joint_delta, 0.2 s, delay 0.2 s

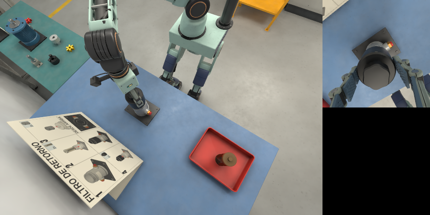R joints 52 56 89 92 -56 88 -117, 531 -16 171, 0 0 -100, -40 -92 0, 74. Torso joints 290. Camera 673 250 721, -26 -24 -93, -52 85 -8

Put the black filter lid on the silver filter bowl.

R499510501505490499506490
